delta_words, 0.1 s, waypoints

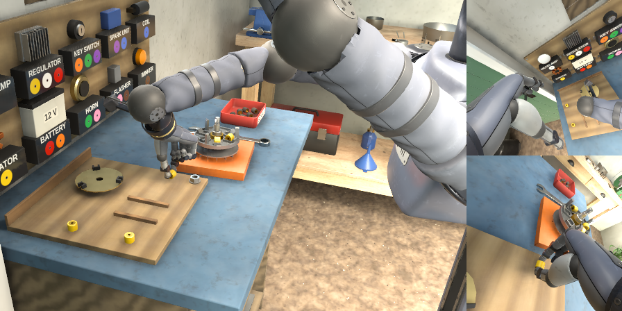R -108 538 944, 0 100 0, 44 0 90, 4, tips 15 32 125, 16 58 126, 6 44 74, -10 40 66, -22 39 59. L -118 126 789, 0 100 0, 100 0 -8, 96, tips 15 12 123, 21 -106 124, 4 -106 125, -13 -107 122, -28 -104 102. Base. Camera 570, 3 46 89, 100 -6 0

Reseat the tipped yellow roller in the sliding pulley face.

R up 1 ccw 1 close 3t501512496i502487495m500500498r500500497l501501497 L near 1 cw 1
